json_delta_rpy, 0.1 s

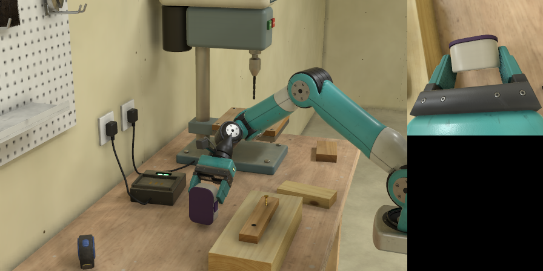R 745 -77 88, 8 78 -62, 99 -10 0, 71. Camera 267 1291 741, 32 -89 -32, -94 -33 0

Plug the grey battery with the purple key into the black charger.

{"arm": {"position": {"x": 0.0, "y": 0.0, "z": -3.6}, "rotation": {"roll": 0.1, "pitch": -0.1, "yaw": -0.3}, "grip": 0.64}}
